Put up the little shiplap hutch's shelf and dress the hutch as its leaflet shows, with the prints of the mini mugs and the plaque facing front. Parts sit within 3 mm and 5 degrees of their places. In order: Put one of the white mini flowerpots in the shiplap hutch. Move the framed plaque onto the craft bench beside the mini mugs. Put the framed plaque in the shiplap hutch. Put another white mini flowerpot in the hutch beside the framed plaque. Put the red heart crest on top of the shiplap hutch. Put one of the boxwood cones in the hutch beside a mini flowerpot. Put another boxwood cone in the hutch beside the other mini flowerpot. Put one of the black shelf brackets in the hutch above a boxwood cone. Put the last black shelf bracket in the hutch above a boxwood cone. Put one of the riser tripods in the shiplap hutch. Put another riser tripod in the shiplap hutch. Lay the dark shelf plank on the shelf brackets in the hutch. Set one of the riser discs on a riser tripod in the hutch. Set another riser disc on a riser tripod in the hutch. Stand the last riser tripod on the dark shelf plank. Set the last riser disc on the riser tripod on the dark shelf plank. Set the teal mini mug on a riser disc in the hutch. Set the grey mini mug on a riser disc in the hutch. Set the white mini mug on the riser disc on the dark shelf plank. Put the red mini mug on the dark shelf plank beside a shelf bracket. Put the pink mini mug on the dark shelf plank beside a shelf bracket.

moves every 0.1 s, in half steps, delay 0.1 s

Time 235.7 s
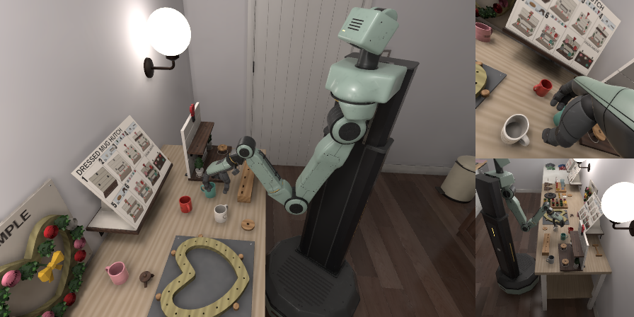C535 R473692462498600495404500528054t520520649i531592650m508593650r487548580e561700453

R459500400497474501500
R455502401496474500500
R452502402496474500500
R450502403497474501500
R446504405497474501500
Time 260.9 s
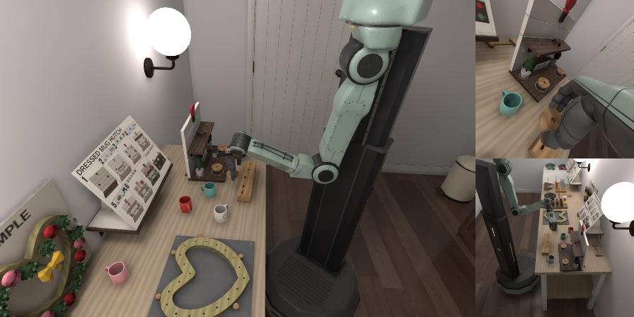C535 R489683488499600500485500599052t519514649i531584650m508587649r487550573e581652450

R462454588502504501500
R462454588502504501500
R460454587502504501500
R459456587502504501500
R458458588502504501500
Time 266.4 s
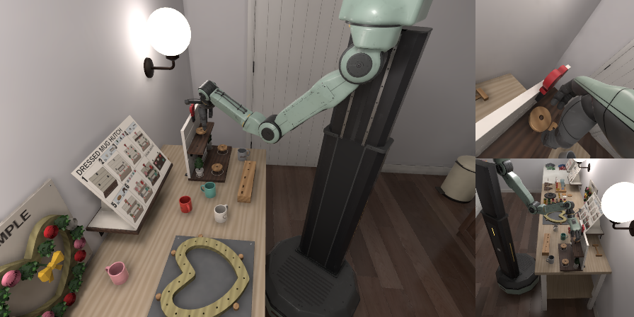C535 R455658555495600501478498598055t520519649i530592650m508594650r487548579e538630482

R587506473503466499500t500509500i500489500m500489500
R591512464503466499500t500509500i500489500m500489500
R591520454504464500500t500509500i500489500m500489500
R587526445504464502500t500510500i500496500m500495500
R573530436502464501500t500509500i500496500m500495500
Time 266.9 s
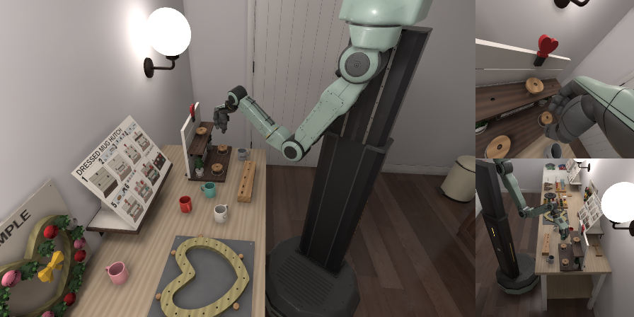C535 R479661544493600504447493584025t520532649i530576650m508578650r487548579e563646471

R559534428503464499500t500504500m500497500
R540540421502464501500t500499500i500501500m500499500
R523544416502464501500t500503499i500498500m500497499r500500499
R506546410502464501500t499500500i500501500m500499500r500500501
R490548410501466503500t500504499i500498500m500498499r500500499
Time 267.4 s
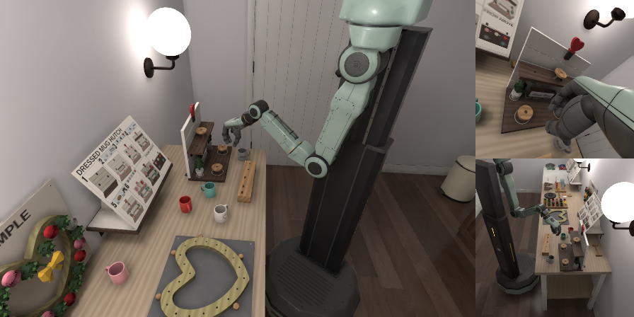C535 R489672522491599506421489560018t520538648i530575650m508574649r487548579e583652455

R476548412501466503500r500500497
R464548415501466503500
R455550420500468504500r500500496
R451554425500468504500r500501497
R447558432500466504500
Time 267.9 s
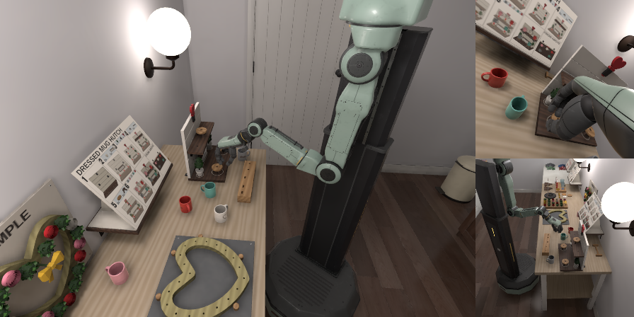C535 R480684501487599505407487535015t520540648i530574650m508573649r487549575e589652450

R446560440500466504500
R458556457500470504500r500500499
R471548472500474504500
R484536486500480504500
R494526495498486504500
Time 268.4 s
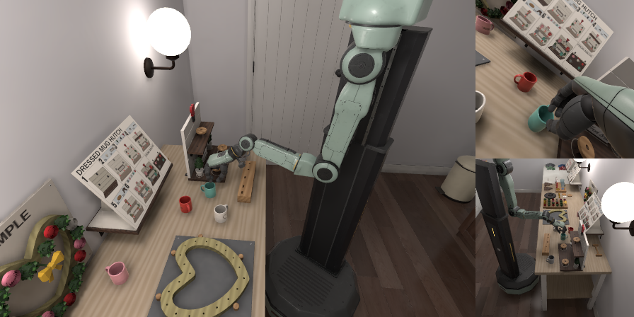C535 R468700488483599502402483506015t520540648i530574650m508573649r487549573e585652452

R498516499
R499506502500498500500
hold
hold
R502510496
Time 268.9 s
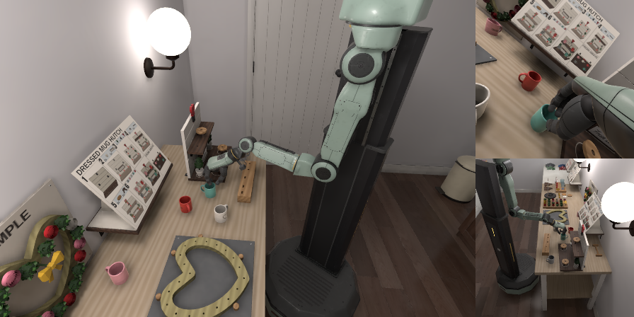C535 R468702488483598501402483503015t520540648i530574650m508573649r487549573e584652452

R502522495497500501500t500504499i500498499m500498500
R502526496t500506498i500497499m500497499r500501497
R500524500t499498501i500500501m500501501r500499507
R500520500t499499502i500498501m500499501
R500514500t500494502i500498501m500498501
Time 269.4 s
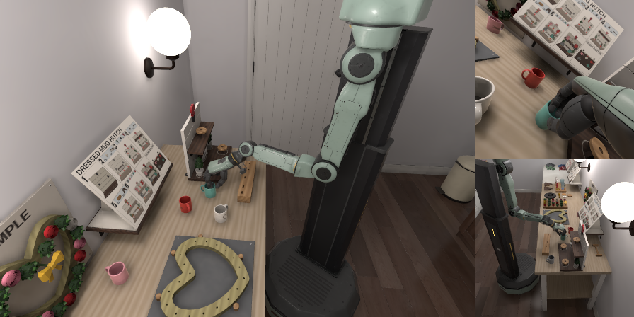C535 R468707487482598500402482503011t520542647i530573650m508572649r487549575e585652452

Rt500496501i500495500m500496501
Ri500495500m500495500
R500500500i500494500m500495500
Ri500500499m500494500
Rm500495500
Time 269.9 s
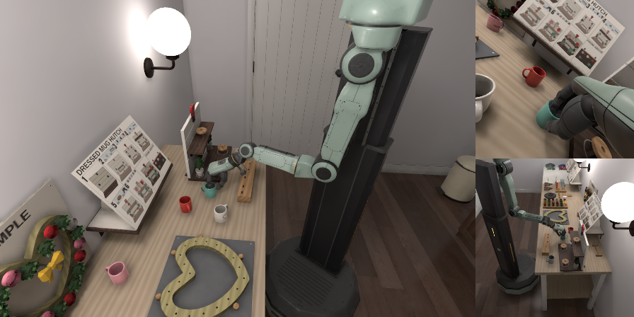C535 R468709487482598500402482503010t519537649i531566650m508567650r487548580e585652452

Rt501507499i500497499m500499499r500500499
Rt501514496i499492498m499497497r500500497
Rt502522493i498488497m499493495r500500496
R500496500t502519494
R500486500500504500500m500491496r500500496
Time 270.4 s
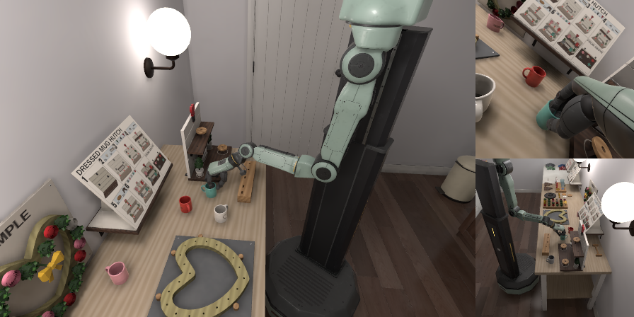C535 R468709487482598500402482503004t519542648i530564650m508564649r487548577e585652452

R501476503500508500500t503518494i498490497
R506462507500516500500i498490496r500500497
R513452515500524500500t502520493i498490496m498490495r500501497
R524448530500530500500r500501497
R533450548500534500500r500501497
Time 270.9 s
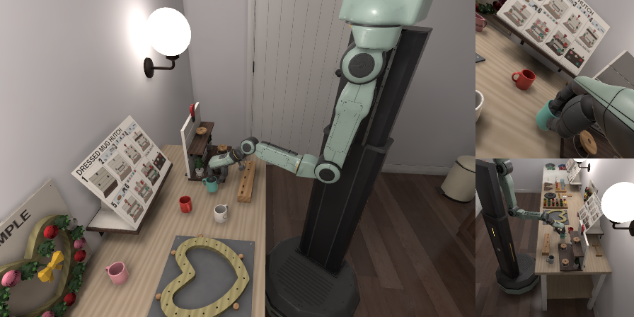C535 R471698491483598503404482521003t519542648i530563650m508564649r487549571e588652450

R539456564500536500500r500501497
R538462576500536500500
R535468588503534499500
R532474594503534499500r500502498
R524478597501534498500
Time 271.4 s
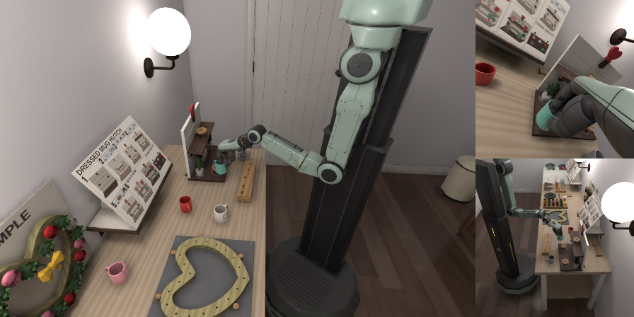C535 R481689510484598508415482549003t519542648i530563650m507564649r487550569e590652449

R518484600501534498500
R510488603503534499500
R501492604503534499500
R492494604501534498500
R486496603501534498500
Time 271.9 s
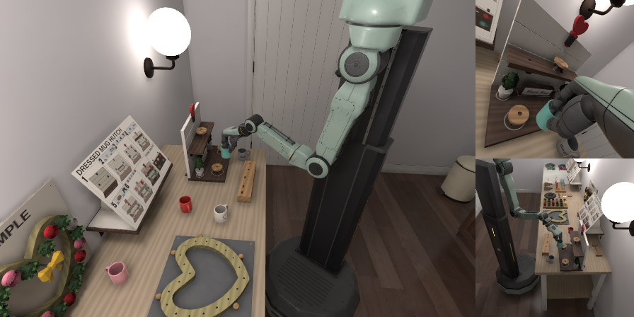C535 R484685539488598512435483574003t519542648i530563650m507564649r487552567e581651457

R479500600503534499500
R471504597503536499500
R467506588502536501500
R464510574502536501500
R467514558503534499500
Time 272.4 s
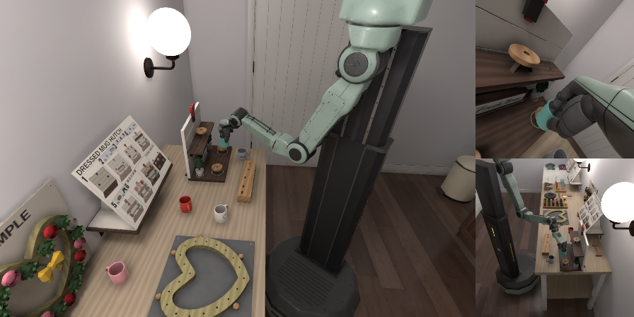C535 R476687567493599515467484593003t519542648i530563650m507564649r487552567e560643476

R472516542503532499500
R482514525503526499500
R491512511503518499500
R496512505502512501500
R499512502
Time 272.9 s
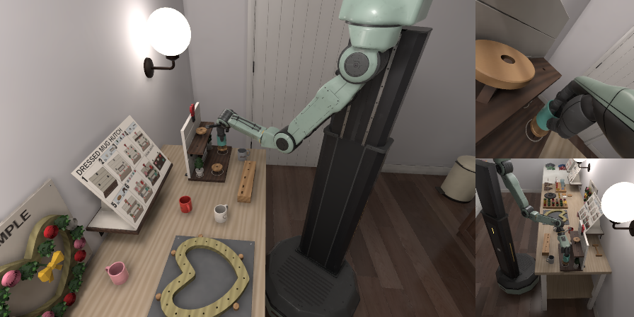C535 R472691574497598517488482598003t519542648i530563650m507564649r487552567e550637481

R500508500500502500500
hold
hold
hold
R501502498500502500500
R502504496501506503500
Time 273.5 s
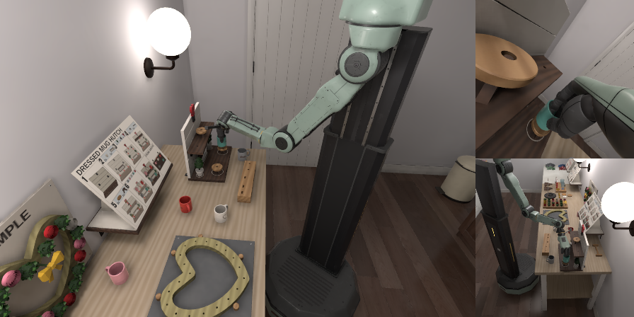C535 R472692574497598517489483598003t519542648i530563650m507564649r487552567e549637482

R502506495501506503500
R502506495499506502500
R503506497499504502500i498490496m500491496
R503508499499502502500
R500508500
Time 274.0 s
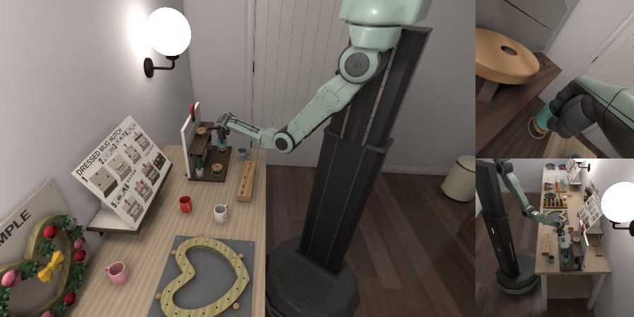C535 R473694573496598517494483598003t519542648i530563650m508564649r487552567e549637481

R500506500
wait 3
Rt501510497i499495498m499495498
Rt500501500i500499500m500499500
Rt500499500i500501500m500501500
R500502500i500501500
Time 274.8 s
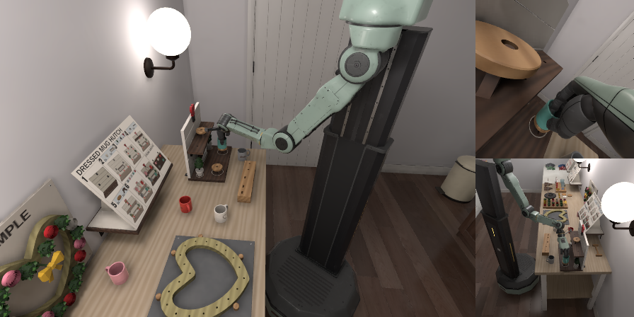C535 R473695573496598517494483598004t519540649i530563650m508564650r487552567e549637481

Rt500500499i500501500m500501500
Rt500499500i500502500m500501500
Rt500495500i500506500m500506500r500500501
Ri500511500m500510499r500498505
Ri500509500r500498506
Rt501500500i501504500m500505500r500499506
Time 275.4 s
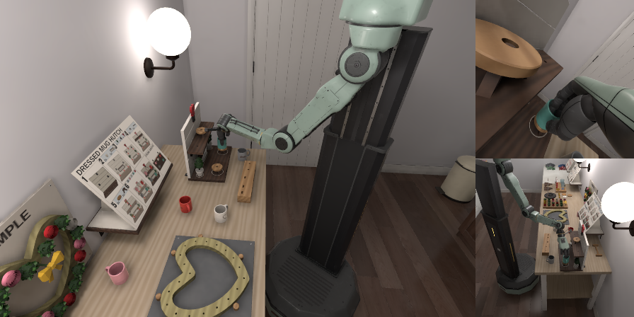C535 R473696573496598517494483598015t519536648i530570650m509570649r487552568e549637481

R500494500i501501500r500499507
R500484500t500502500m499500501r500499506
R500476500t500502500r500498505
R500472500
R501476498
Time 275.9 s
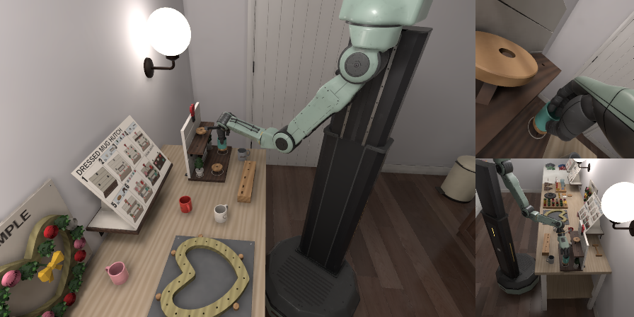C535 R473692573496598517494483598019t519537648i531574650m508575650r487549579e549637481

hold
hold
hold
hold
R508486497
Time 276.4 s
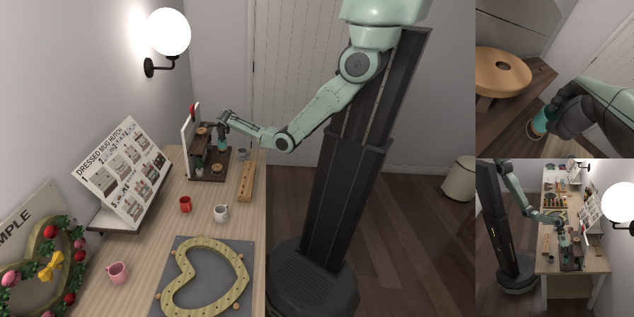C535 R473690573496598517494483598018t519537648i531574650m508575650r487548579e549638481

R519472493
R541472483501500498500
R564480474
R581496466501498498500
R586510464
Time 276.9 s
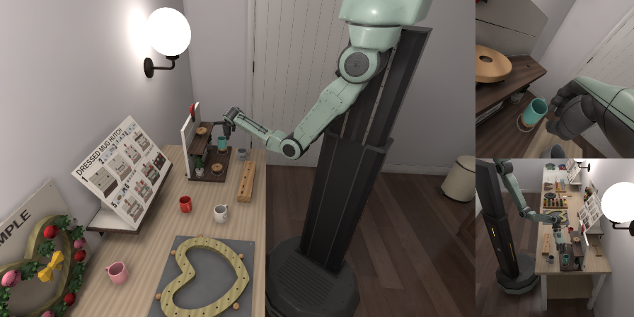C535 R486684567496598518493482598018t520538648i531574650m508575650r487548579e561644473

R584534465499500497500
R572552471500500496500
R548560482
R525556489
R511546496
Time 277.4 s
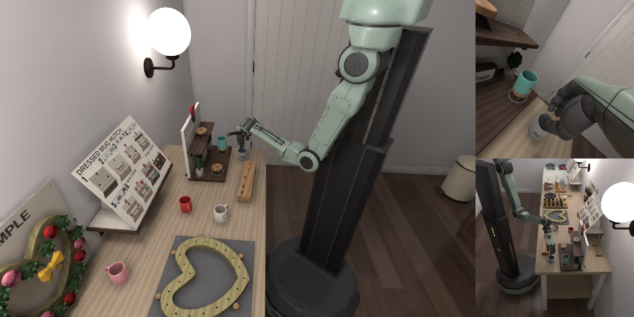C535 R502696561498598518492482598018t519538648i531574650m508575650r487548579e573649464

R503532499
R501518498
hold
hold
hold
R503510497
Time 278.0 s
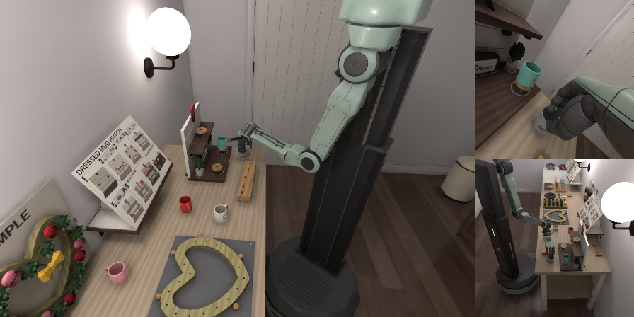C535 R503702560498598518492482598018t520538648i531574650m508575650r487548579e575650463

R504520495498498499500
R503524497
R503524499t500501500i500499500m500498500
R500520500t500504500i500496500m500495500
R500514500
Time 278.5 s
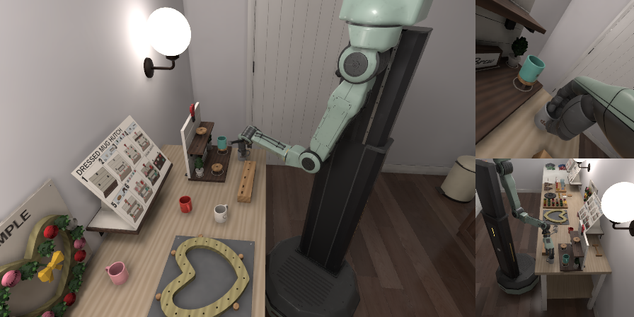C535 R503707559499599517491483598017t520538648i531574650m508574650r487548579e575650463

Rt500504500i500496500m501495500
Rt500504500i500496500m500495500
R500500500i500496500m500495499
Rt500501500i500495500m500500499
Rt500503499i499499500m500497499
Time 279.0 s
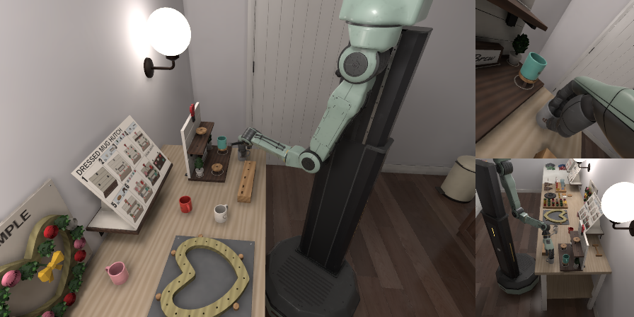C535 R503708560499599517491483598007t520542649i531569650m508568650r487548579e575650463

Rt501512496i498496498m500494497r500501497
Rt502516494i498495497m499491496r500500496
Rt501515495i499494497
R500498500i499494498m499492497r500500497
R500490500500496500500i499493498r500500497
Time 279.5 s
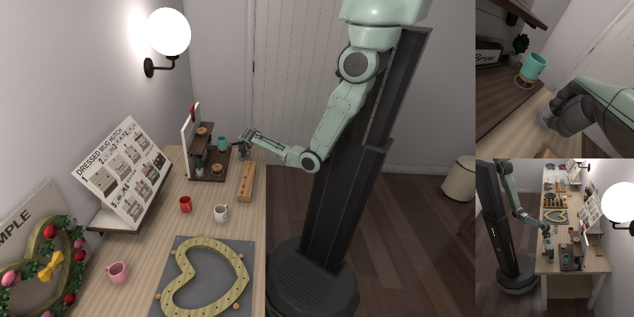C535 R503709559499599517491483598003t520545648i530567649m508567649r487548576e575650463

R499482497500492500500r500500497
R498476495502484501500r500501497
R493472490500474500500r500501497
R484466482500468500500t501515495m499492496r500501497
R477464474500464500500t501517494i499492497m499491495r500501497
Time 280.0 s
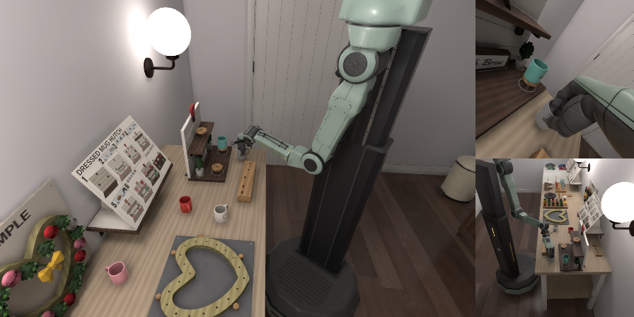C535 R502703558496599517476483596003t520545648i530567650m508567650r487549571e579651461

R471466467500462500500t501519493i499491497m499490495
R465466462499462502500t501520493m499489495r500501498
R459468455499462502500r500502499
R457470454500462500500
R455472453498462499500
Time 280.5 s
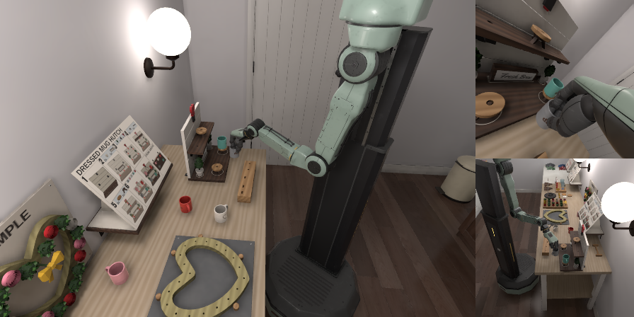C535 R492694547491599514443483580003t520545648i530567650m508567650r487551568e581651459

R454474451497462501500
R454478451499462502500
R457484454499462502500
R462490458497462501500
R466496465498462499500
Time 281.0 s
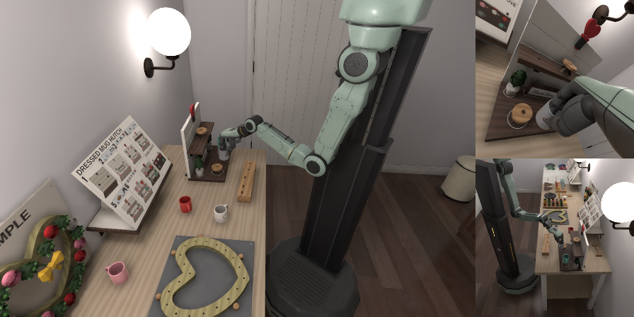C535 R480688534486599510418483555003t520545648i530567650m508567650r487552568e578651460

R471502472498462499500
R479508479497464501500
R488514488497472501500
R494514493499480502500
R497514497499486502500
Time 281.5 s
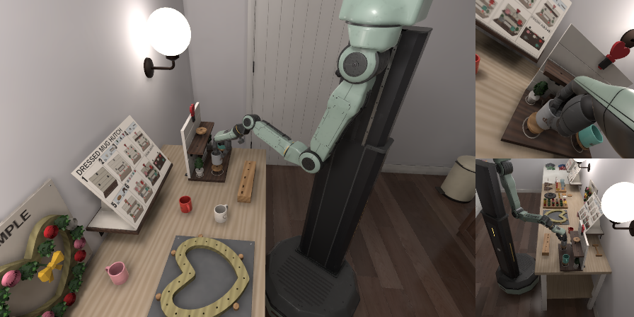C535 R474690528485599505405484526003t520545648i530567650m508567650r487552568e575650464

R501514498
R500508500498498499500
R500502500
hold
hold
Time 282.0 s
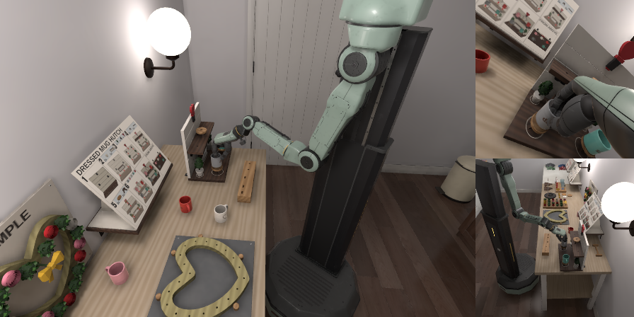C535 R473692527484599503404484522003t520545648i530567650m508567650r487552568e574649465

R503502497501500503500
R506508496503498503500
R505510498
R503510499501498503500
R500508500
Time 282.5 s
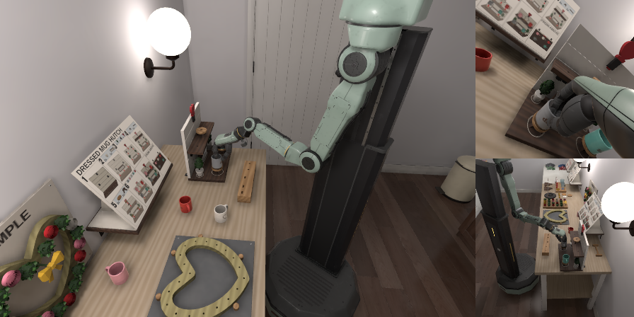C535 R474694527483598504404482521003t520545648i530567650m508567650r487552568e576650464

R500506500t500519492
hold
hold
Rt500510497i499496498m500494497
Rt500500501i500501500m500499500
Rm500501500
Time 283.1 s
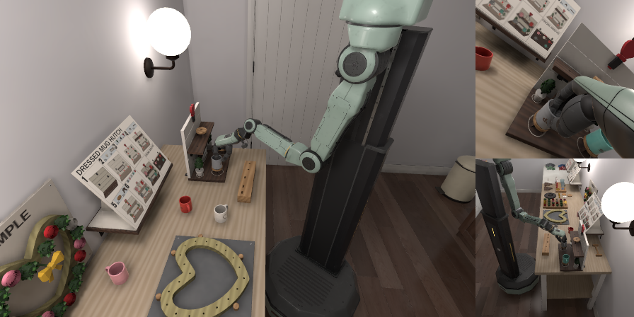C535 R474695527482598504404481520004t519544648i530567649m508567650r487552568e576650463

Rt501500500i500501500
Rt500500499i500501500m500501499
Rt500499499i500501500m500501500
Rt500495499i500506500m500505500r500500501
Rt500494500i501507500m500507500r500498505
Rr500497508
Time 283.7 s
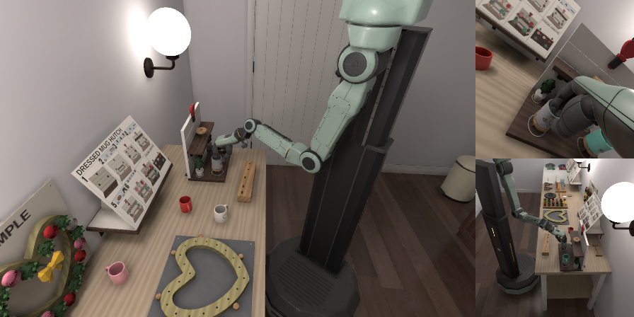C535 R474695527482598504404481520009t520542648i530570650m508570650r487552568e576650463

Rt500499501i500502501m500502500r500497508
R500496500r500499506
R500486500i500499500r500499504
R500476500
R500472500r500500502
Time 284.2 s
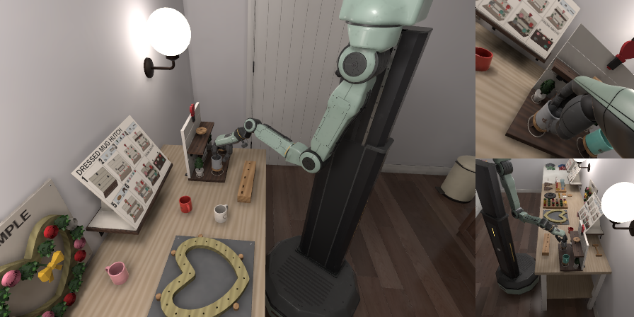C535 R474693527482598505404481520017t520538649i531574650m508574650r487548578e576650464

R500476500
hold
hold
hold
hold
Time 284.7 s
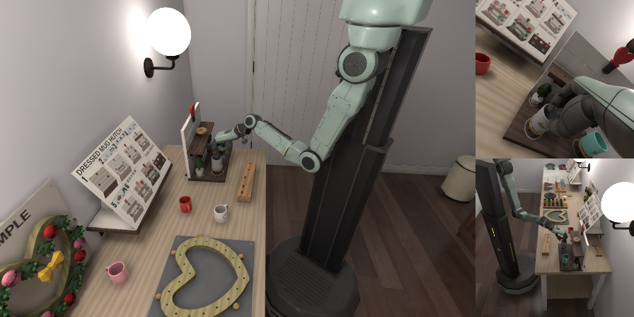C535 R474689527482598504404481520017t520538649i531574650m508574650r487549580e576650464

R501488487
R503478475500502500500
R505482454500510500500
R506488433500518500500
R507496413501524498500
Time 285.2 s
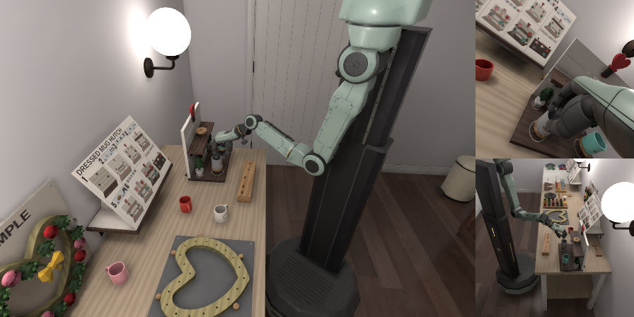C535 R475686517482598506406481527017t520538649i531574650m508574650r487549580e581651457

R507502402500528500500
R509506403500528500500
R507508407498526499500
R506512408497524501500
R507514411497522501500
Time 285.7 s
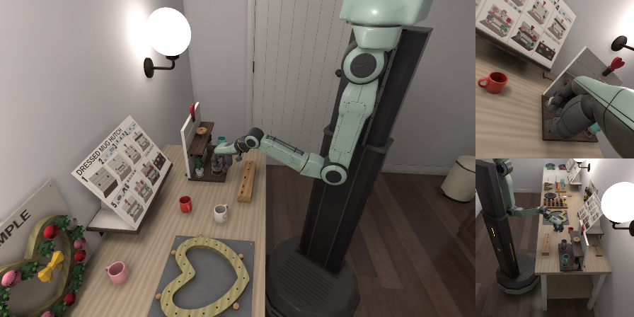C535 R477687493485598510415482549017t520538649i531574650m508574650r487549580e592652448

R508514414498522499500
R508514416500522500500
R505516417498522499500
R505518417498522499500
R506520415498522499500
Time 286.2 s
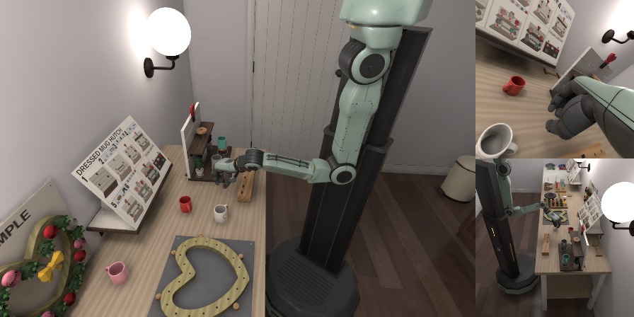C535 R479691467487598514429481568017t520538649i531574650m508574650r487549580e596652449

R507526411496526498500
R507528413496528498500
R504530427498522499500
R502530446499512497500
R501526468497504497500
